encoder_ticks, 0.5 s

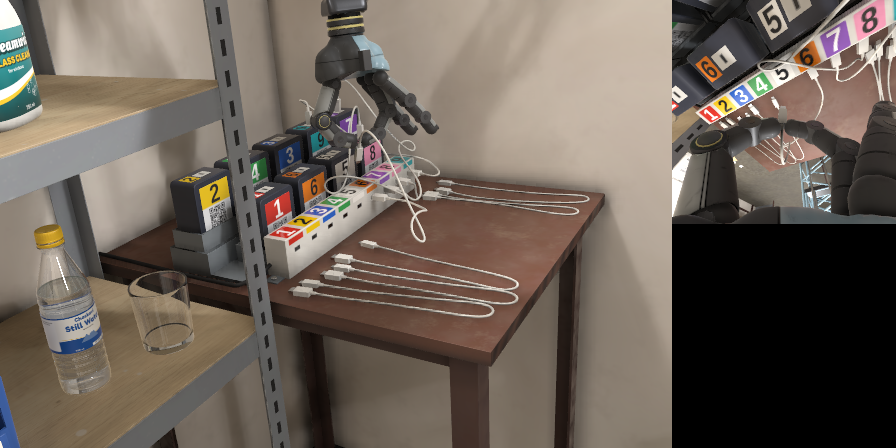R joints 10 63 -15 95 31 34 84, 675 -218 160, -9 10 -99, -64 -77 -2, 4, tips 0 -16 159, 30 117 164, 0 11 161, -30 122 159. Torso joints 821. Base. Camera 191 822 484, 43 -82 -37, -90 -43 -9
2164,2765,1880,3124,2406,2438,3002,4,0,-16,159,30,117,164,0,11,161,-30,122,159,821,0,0,2048

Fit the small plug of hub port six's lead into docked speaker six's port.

2173,2758,1865,3086,2475,2535,3182,0,0,-3,150,30,117,164,0,-9,148,-30,122,159,820,0,0,2048
